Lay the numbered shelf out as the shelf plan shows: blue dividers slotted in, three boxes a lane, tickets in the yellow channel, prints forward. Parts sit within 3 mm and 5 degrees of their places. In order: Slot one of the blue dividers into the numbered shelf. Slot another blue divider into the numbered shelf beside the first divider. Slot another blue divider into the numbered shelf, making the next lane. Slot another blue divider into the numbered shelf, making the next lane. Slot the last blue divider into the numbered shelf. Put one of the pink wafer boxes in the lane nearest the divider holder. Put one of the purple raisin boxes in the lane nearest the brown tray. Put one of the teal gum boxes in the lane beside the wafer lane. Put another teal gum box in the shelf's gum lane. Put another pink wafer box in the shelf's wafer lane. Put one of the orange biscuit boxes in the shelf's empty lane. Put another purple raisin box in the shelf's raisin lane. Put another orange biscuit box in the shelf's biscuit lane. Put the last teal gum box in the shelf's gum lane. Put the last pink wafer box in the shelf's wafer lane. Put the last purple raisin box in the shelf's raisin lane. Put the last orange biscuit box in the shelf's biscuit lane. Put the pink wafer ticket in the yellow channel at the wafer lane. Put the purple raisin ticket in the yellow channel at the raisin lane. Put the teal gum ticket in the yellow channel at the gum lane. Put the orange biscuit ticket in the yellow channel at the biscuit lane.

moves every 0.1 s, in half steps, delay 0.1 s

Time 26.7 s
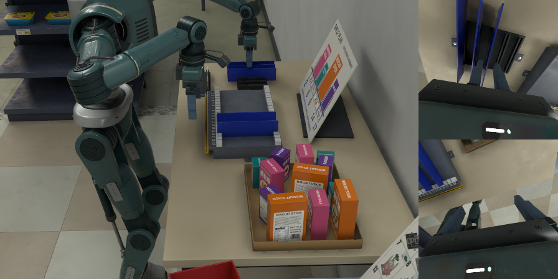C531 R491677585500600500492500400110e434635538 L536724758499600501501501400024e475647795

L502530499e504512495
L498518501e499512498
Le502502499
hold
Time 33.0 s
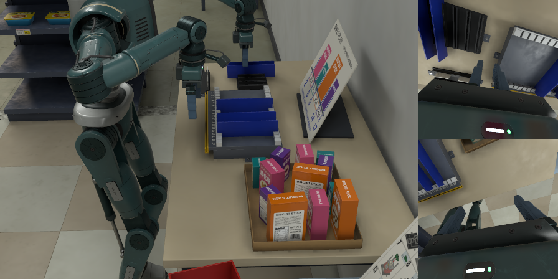C531 R491677585500600500492500400110e434634538 L531709734499600499503499400024e482644790

L511504616
L510516607
L509532591
L506540554
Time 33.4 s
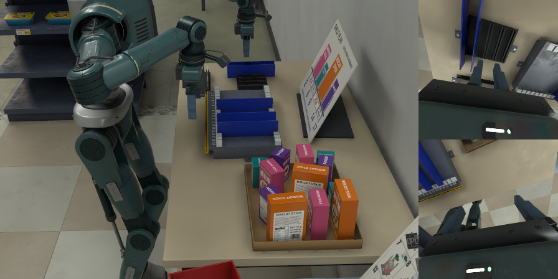C531 R491677585500600500492500400110e434635538 L533712759499600500503500400024e470643798

L503538522
L501522504
L500508500
hold
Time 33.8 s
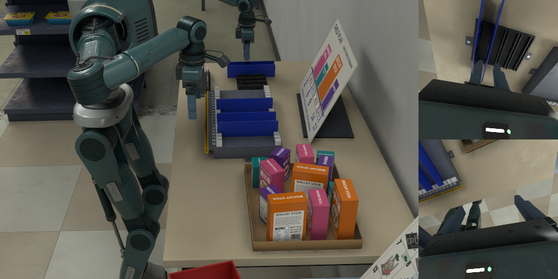C531 R491677585500600500492500400110e434635538 L534719767499600500503500400024e469644799

hold
L509510499500502500500
L516520501502504499500
L511536502
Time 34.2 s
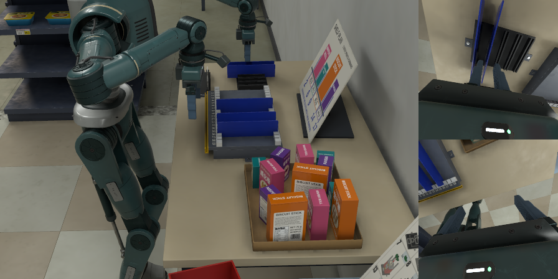C531 R491677585500600500492500400110e434635538 L535721767499600500502500400024e470645798

L506546501
L502542499
L500532500
L500516500
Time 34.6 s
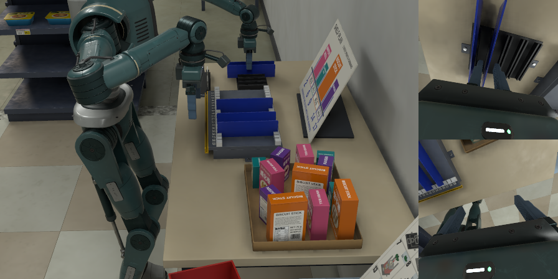C531 R491677585500600500492500400110e434635538 L536729767499600501501501400024e472648797

L500506500
L500500500
hold
L500498500500500500476
hold
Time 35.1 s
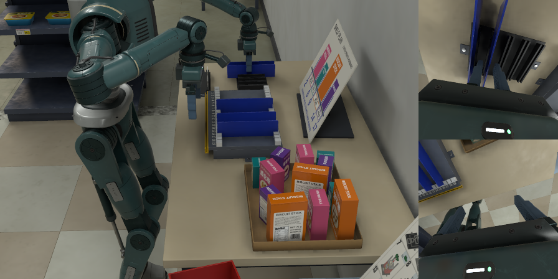C531 R491677585500600500492500400110e434635538 L536731767499600501501501400024e472649796

L500500500
hold
hold
hold
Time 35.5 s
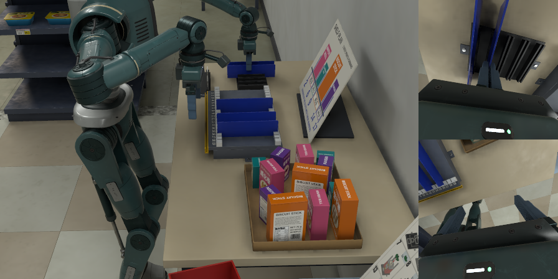C531 R491677585500600500492500400110e434635538 L536731767499600501501501400002e472649796

L500498500
L500482500
L500460500
L498428497e491472508
L495410486
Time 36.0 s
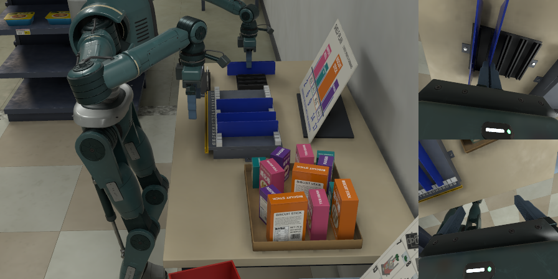C531 R491677585500600500492500400110e434635538 L536726767499600501501501400002e472647797

L491424448
L486456413
L486480391
L484494385
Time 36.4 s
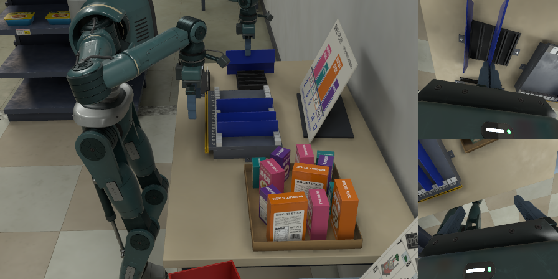C531 R491677585500600500492500400110e434635538 L534711756499600501501501400002e473643797

L483500383498500501500e553502464
L483500383
L485500382
L483502383
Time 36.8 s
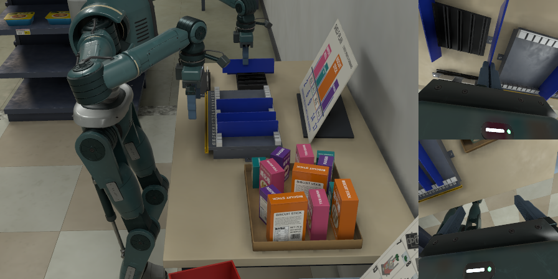C531 R491677585500600499492499400110e434635538 L531710731499600500502500400002e484644789

L483500383
L483500383
L484502388e552506423
L487506400e545502423
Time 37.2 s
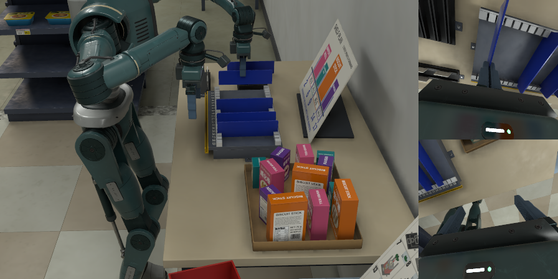C531 R491677585500600499492499400110e434635538 L527710704499600500501500400002e498647773

L491516431e528512442
L494526463e511518470
L498520487
L501506497
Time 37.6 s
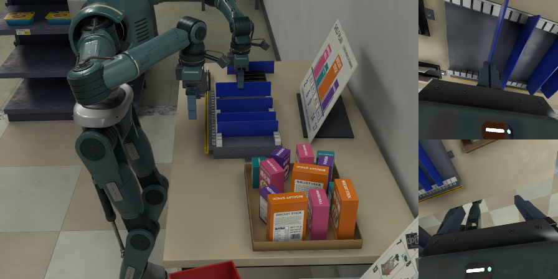C531 R491677585500600500492500400110e434635538 L524714688499600500502500400002e504650761

hold
hold
L500506500
L501514502499500498500
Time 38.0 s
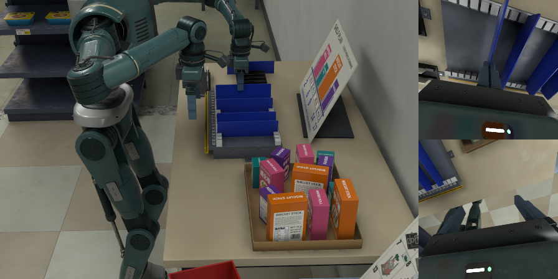C531 R491677585500600500492500400110e434635538 L524714688499600500501500400002e505650760

L500516500
L500514500
L502518499500498500500
L502520499500496500500
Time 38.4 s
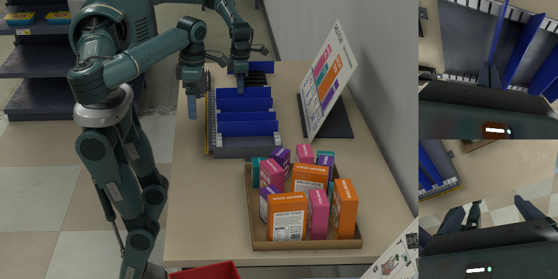C531 R491677585500600500492500400110e434635538 L524718688499600499502499400002e504652760

L500514500500496500500
hold
hold
hold
L500498500498498501522
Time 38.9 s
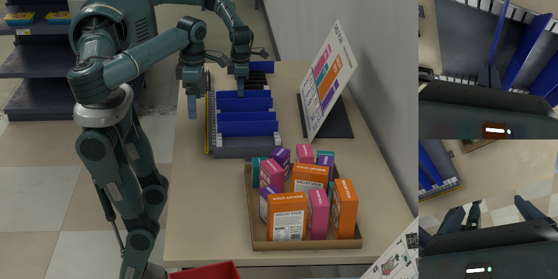C531 R491677585500600500492500400110e434635538 L524720688499600500503500400002e504653760

L500494500
L500478500
L499458503
L501444523
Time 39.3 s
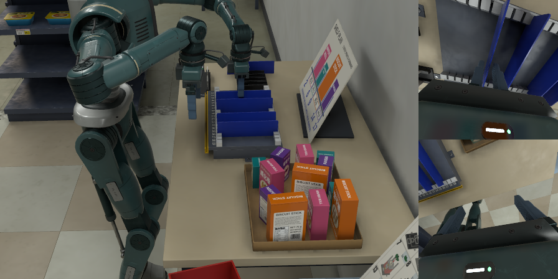C531 R491677585500600500492500400110e434635538 L524718688499600499504499400024e504652760

L505442553
L508464586e465470570
L512492613
L512504623
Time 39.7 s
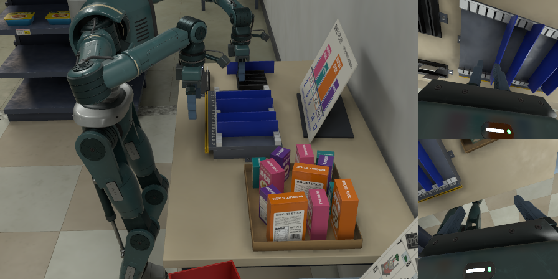C531 R491677585500600500492500400110e434635538 L526708699499600499504499400024e500646770

L511506626
L512504623503502501500
L512504623
L514504624
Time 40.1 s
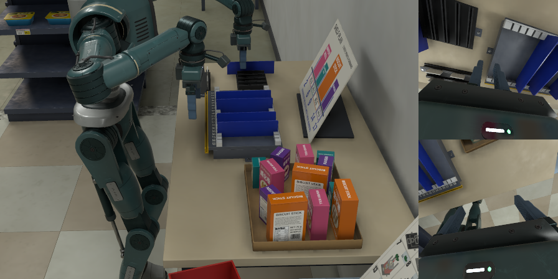C531 R491677585500600500492500400110e434635538 L528708726499600499503499400024e485645788

L514504624500500500500e439488542
L513504625e444482536
L512506623
L510518614
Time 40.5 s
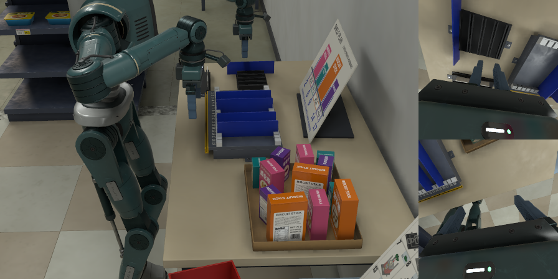C531 R491677585500600500492500400110e434634538 L531709754499600499503499400024e471642798

L510530600
L507540560
L504542524
L502526503
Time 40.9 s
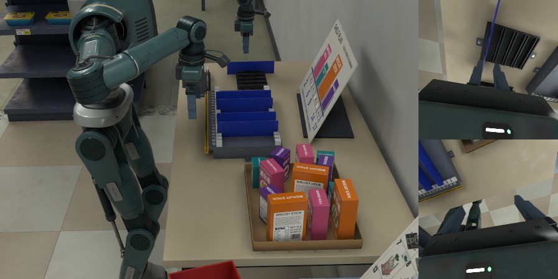C531 R491677585500600500492500400110e434635538 L533715775499600499503499400024e465643801

hold
L500500500
hold
L503502501500502500500
L508510502
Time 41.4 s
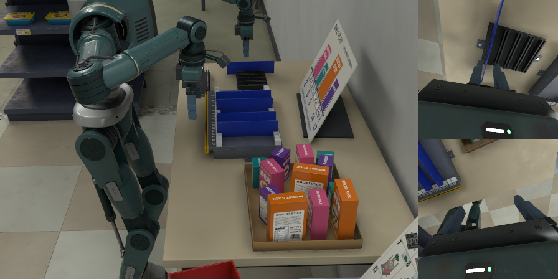C531 R491677585500600500492500400110e434635538 L534719775499600500503500400024e466644800

L514522503500502500500
L511536502
L506546501502502499500
L503544501
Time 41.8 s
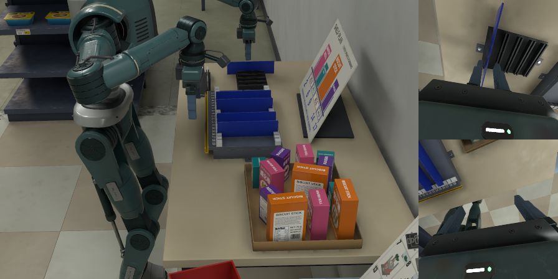C531 R491677585500600500492500400110e434635538 L536723776499600500501500400024e468645799

L500534500500500500500
L500518500
hold
hold
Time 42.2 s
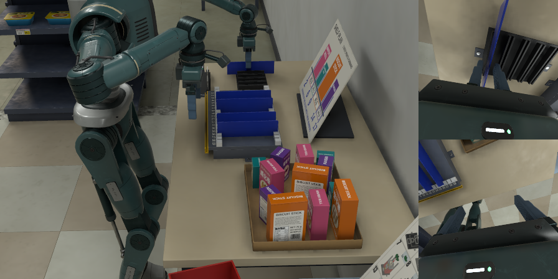C531 R491677585500600500492500400110e434635538 L536731776499600500501500400024e470648798

hold
hold
L500500500500500500476
hold
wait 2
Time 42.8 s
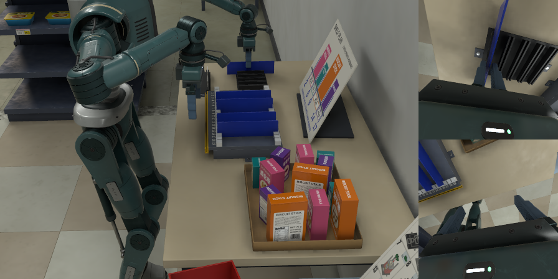C531 R491677585500600500492500400110e434635538 L536731776499600500501500400008e470648798

hold
hold
L500496500
L500480500
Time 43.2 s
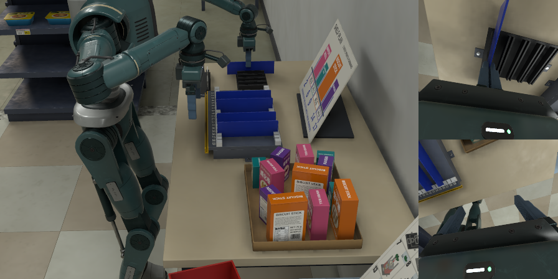C531 R491677585500600500492500400110e434635538 L536731776499600500501500400002e470648798

L500458500
L497426495
L494408485
L490426446e501478502
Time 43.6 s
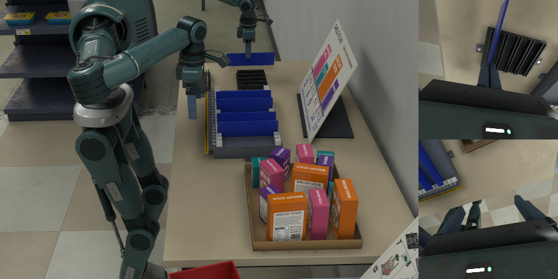C531 R491677585500600500492500400110e434635538 L536719775499600500501500400002e468645799

L486458408e519488492
L482482389e530500484
L479496381e542506476
L479502381e547504473
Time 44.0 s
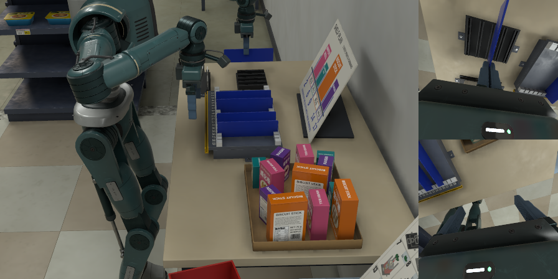C531 R491677585500600500492500400110e434634538 L532710755499600501501501400002e471642798

L479500381
L481498380
L481500380
L481504387
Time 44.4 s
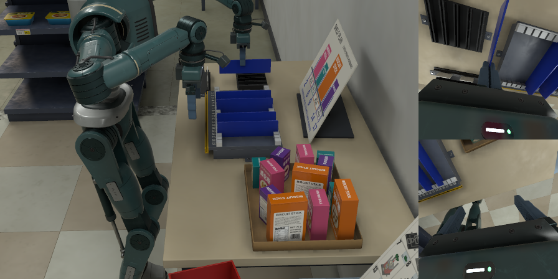C531 R491677585500600500492500400110e434635538 L528710728499600500501500400002e482644790

L482508396
L488518426
L495524460e521508474
L497518485
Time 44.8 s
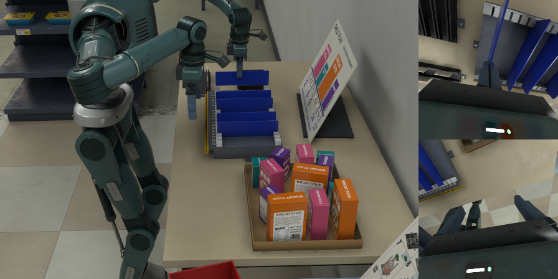C531 R491677585500600500492500400110e434635538 L524713709499600500501500400002e494648778

hold
hold
hold
L501506502
L503512501500498500500
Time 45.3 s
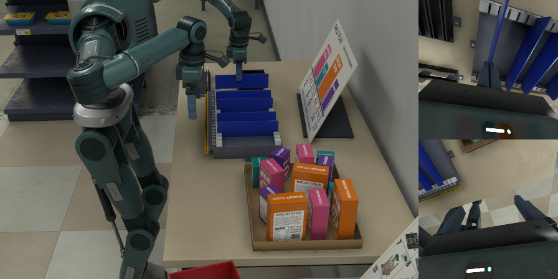C531 R491677585500600500492500400110e434635538 L524714708499600500501500400002e495648777

L503512501
L501512502
L500514500
L500514500500498500500
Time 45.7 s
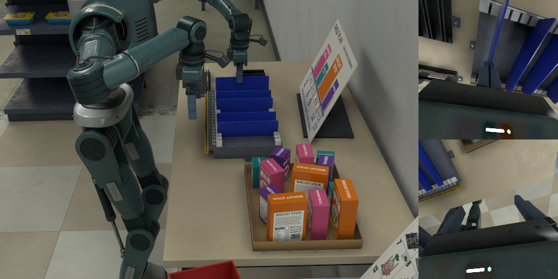C531 R491677585500600500492500400110e434635538 L524717708499600500502500400002e495649776

L500516500500496500500
L500516500500496500500
L500510500500496500500
L500504500
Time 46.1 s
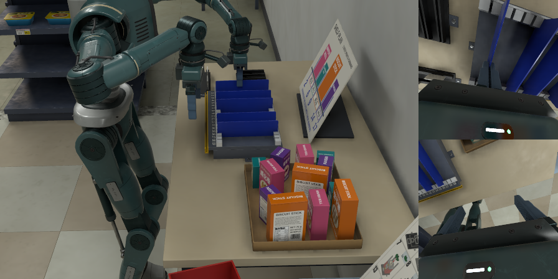C531 R491677585500600500492500400110e434635538 L524720708499600500503500400002e495651776

hold
hold
R518508498500502500476 L500500500500498500522
R539520493500506500500 L500496500
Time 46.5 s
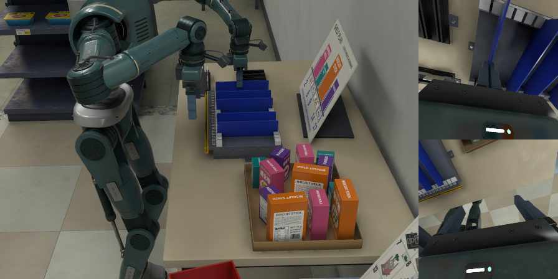C531 R491677585500600500492500400110e434635538 L524721708499600500504500400002e495651776

R567534488500512500500 L500482500
R589544485500516500500 L500462500
R602550483500516500500 L499432503
R607554483500516500500 L494412509
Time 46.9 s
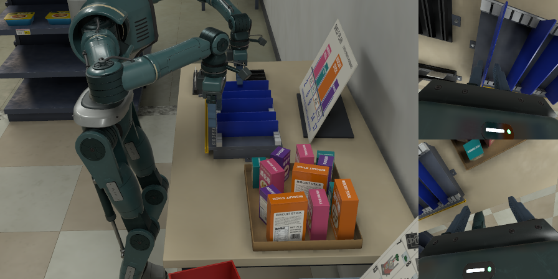C531 R507685582499600500483500401086e444635540 L524715708499600500504500400024e495650777

R604552482501518497500e573508525 L479412534
R600548483501518497500e570506527 L465424563
R576538487499512498500 L456440581
R550524492499508498500 L452452589
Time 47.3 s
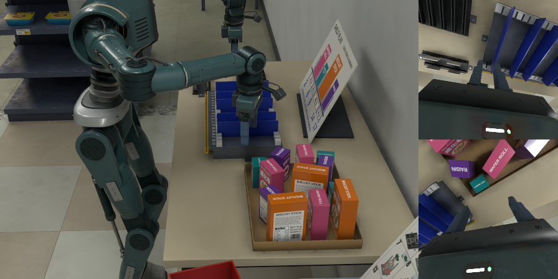C531 R529696578499600500470500404086e460637545 L519697718500600500505500400024e489642784

R527510496 L448454591
L448456591
L449458588
L454462582
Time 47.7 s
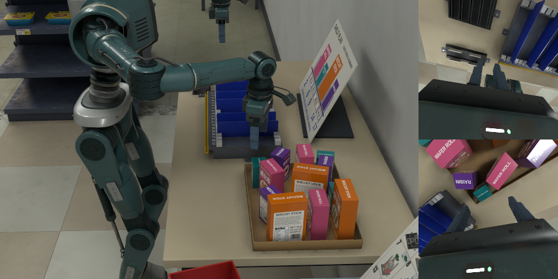C531 R534698578500600500468500405086e465638548 L508686738500600500505500400024e469638799

L467470561
L478480539
L489492520
L497498507
